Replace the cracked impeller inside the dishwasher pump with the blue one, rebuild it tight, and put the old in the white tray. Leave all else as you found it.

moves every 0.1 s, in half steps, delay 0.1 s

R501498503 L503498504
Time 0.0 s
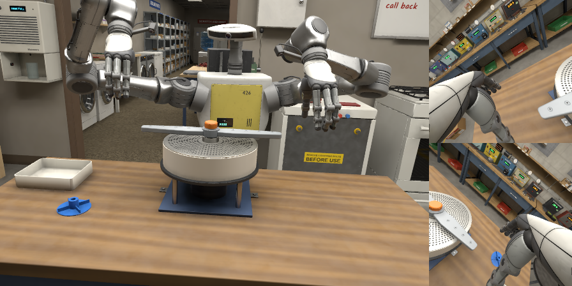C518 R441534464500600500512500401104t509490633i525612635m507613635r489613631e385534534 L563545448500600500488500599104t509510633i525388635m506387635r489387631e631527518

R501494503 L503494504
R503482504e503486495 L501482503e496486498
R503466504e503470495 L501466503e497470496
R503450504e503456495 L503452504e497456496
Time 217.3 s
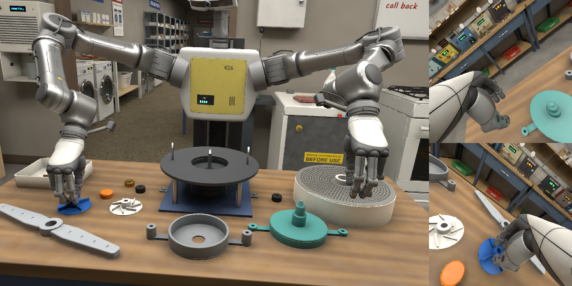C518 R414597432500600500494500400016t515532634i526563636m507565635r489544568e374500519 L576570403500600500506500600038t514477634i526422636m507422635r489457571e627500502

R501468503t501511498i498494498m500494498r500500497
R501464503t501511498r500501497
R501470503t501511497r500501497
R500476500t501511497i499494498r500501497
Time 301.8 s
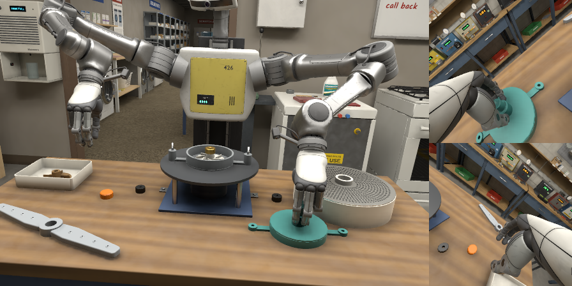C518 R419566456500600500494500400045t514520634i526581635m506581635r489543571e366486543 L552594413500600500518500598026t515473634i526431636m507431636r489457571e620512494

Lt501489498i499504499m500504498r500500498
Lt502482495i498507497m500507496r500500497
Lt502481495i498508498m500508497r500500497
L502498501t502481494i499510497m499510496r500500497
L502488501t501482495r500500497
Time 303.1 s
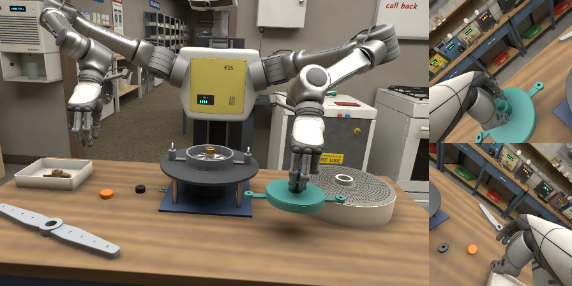C518 R419566456500600500494500400045t514520634i526581635m506581635r489543571e366486543 L546570418500600500518500598024t515471634i526431635m506431635r489455561e619496498

L433424561t501482495
L427430563t501482495e468454498
L424440565t501481495e461454494
L419456572t501481495e454460489
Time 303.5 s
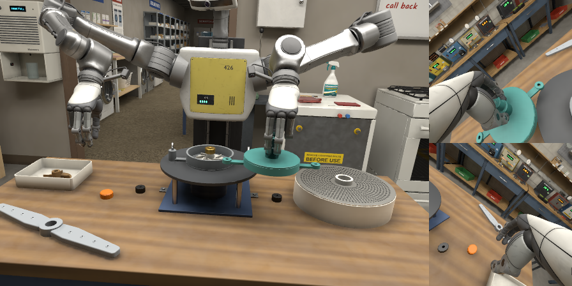C518 R419566456500600500494500400045t514520634i526581635m506581635r489543571e366486543 L532555430500600500518500598024t515471634i526431635m506431635r489453560e613486498

L415474574t501482495e451470483
L414488576t501482495e442478477
L415494574t501481495e439482475
L421498571t501481495e438484477
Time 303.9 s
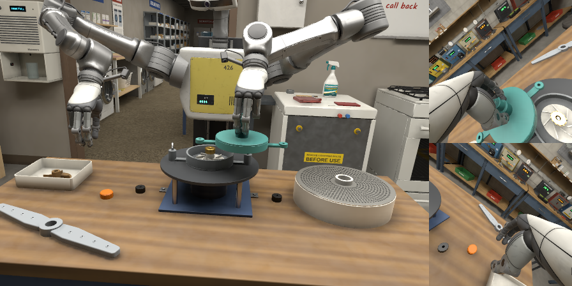C518 R418566456500600500494500400045t514520634i526581635m506581635r489543571e366486543 L517550443500600500517500598024t515471634i526431635m506431635r489453560e606482495

L430500562t501481495e441484480
L448508548t501481495
L463516535t501481495
L481518522t501482495
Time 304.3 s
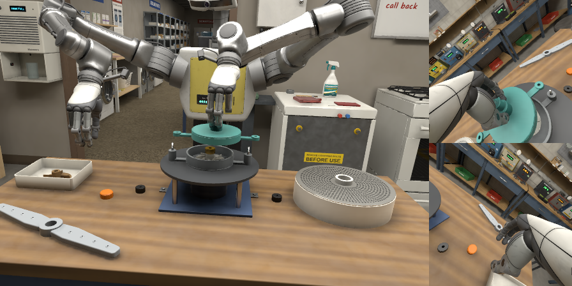C518 R418566456500600500494500400045t514520634i526581635m506581635r489543571e366486543 L501552456501600500518500598024t515471634i526431635m506431635r489453560e592479491

L493514510t501482495
Lt501481495
Lt501481495
Lt500481495
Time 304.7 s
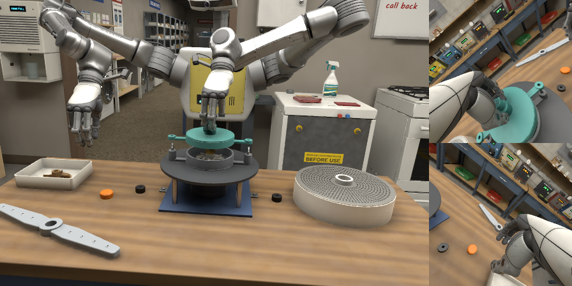C518 R419566456500600500494500400045t514520634i526581635m506581635r489543571e366486543 L499554458500600500518500598024t515471634i526431635m506431635r489453560e590480490

Lt500482495
Lt500482495
Lt500481495
L504498502t500481495
Lt500481495i498510497
L504498502t500482495
Lt500481495
Lt500481495
Lt500481495
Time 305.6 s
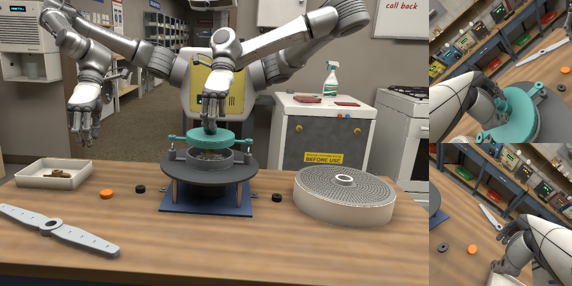C518 R418566456500600500494500400045t514520634i526581635m506581635r489543571e366486543 L499554458500600500518500598024t515471634i526431635m506431635r489453560e591480490

L504500502500502500500t500481495
L504502502t500481495
L502504501499502502500t500481495
L502506501t500481495
L502510501t500481495
